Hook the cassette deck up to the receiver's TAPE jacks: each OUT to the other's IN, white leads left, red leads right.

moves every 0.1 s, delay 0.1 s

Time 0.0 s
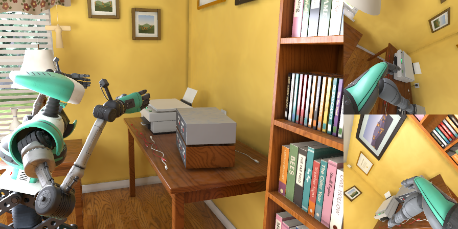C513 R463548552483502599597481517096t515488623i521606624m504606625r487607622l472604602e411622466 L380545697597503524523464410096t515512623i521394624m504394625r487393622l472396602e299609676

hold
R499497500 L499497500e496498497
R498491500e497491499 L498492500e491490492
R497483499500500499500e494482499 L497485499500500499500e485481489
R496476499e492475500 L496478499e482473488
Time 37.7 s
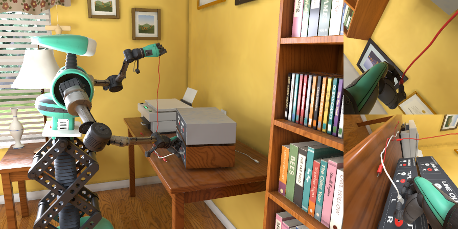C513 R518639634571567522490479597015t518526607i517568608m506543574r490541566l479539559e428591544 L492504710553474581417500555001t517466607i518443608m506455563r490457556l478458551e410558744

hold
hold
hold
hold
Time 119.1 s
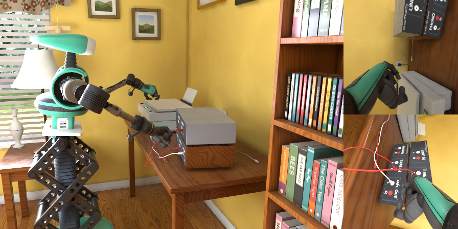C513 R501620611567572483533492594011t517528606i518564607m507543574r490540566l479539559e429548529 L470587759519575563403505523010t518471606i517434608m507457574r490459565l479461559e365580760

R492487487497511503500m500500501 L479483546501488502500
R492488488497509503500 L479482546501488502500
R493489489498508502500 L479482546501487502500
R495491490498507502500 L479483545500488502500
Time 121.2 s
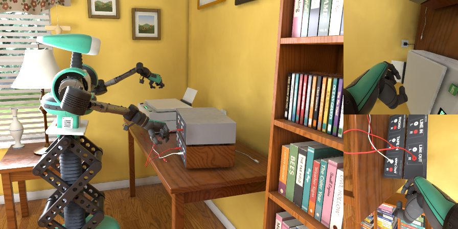C513 R496612586550574455568500574012t517528607i517566608m507543575r490540566l479539560e412549524 L493574782507575566401500511010t518471606i517434608m507457574r490459565l479461559e386568772

B534512422
B536512419
B536512419
B535512421
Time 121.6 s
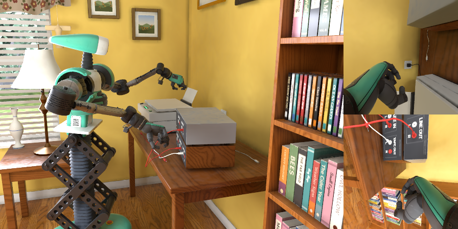C513 R494613566538574445582500557012t517528607i517566608m507543575r490540566l479539560e397549524 L534574758522575563406500533010t518471606i517434608m507457574r490459565l479461559e427568772

B533512425
B530511431
B526509440
B522508450
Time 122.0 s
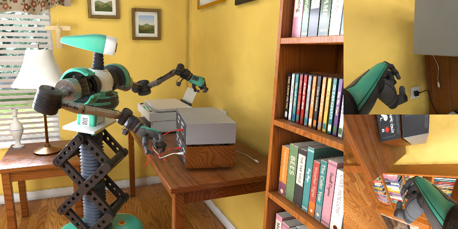C513 R488613552528574439591500542012t517528607i517566608m507543575r490540566l479539560e384549528 L561574734532575558412500548010t518471606i517434608m507457574r490459565l479461559e463568765

B517506462
B511505475
L498499501500500499500 B505502488
hold
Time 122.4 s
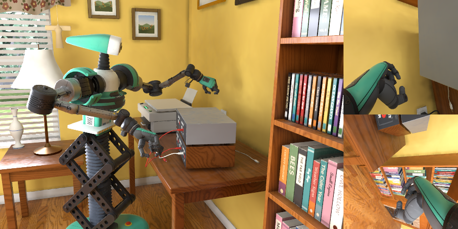C513 R485613545523574437594500534012t517528607i517566608m507543575r490540566l479539560e379549530 L572574721537574556417500555010t518471606i517434608m507457574r490459565l479461559e477568760

hold
hold
hold
hold
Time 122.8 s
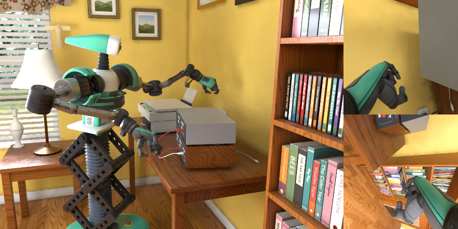C513 R484613545523574437594500534012t517528607i517566608m507543575r490540566l479539560e379549530 L571574721537574556417500555010t518471606i517434608m507457574r490459565l479461559e476568760

hold
hold
L499500504500499500500
L500501510500498500500
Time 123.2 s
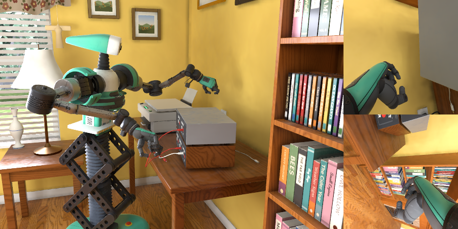C513 R485612545523574437594500534012t517528607i517566608m507543575r490540566l479539560e379549530 L571574722537574556416500555010t518471606i517434608m507457574r490459565l479461559e476568761

L501502519501496500500
L502502528501493499500
L502503538502491499500
L501505546502489500500
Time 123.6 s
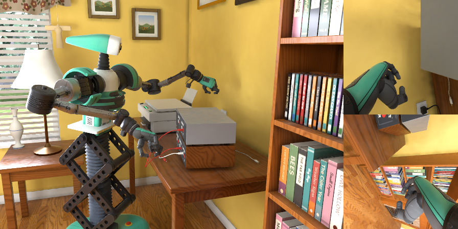C513 R485613545523574437594500534012t517528607i517566608m507543575r490540566l479539560e379549530 L572575733532573560412500547010t518471606i517434608m507457574r490459565l479461559e472565764

L502505551502488500500
L502506553502487499500
L503509554502487499500
L503513552502487499500
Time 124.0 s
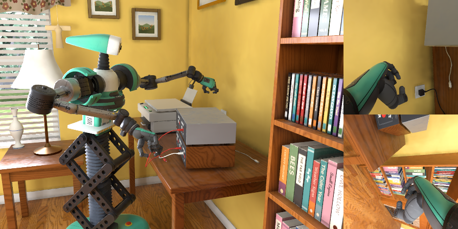C513 R485612545523574437594500534012t517528607i517566608m507543575r490540566l479539560e379549530 L572578755522571567405500531010t518471606i517434608m507457574r490459565l479461559e466558770

L504523548503486499500
L505533543503486499500
L506542536504487500500
L506548529504488500500
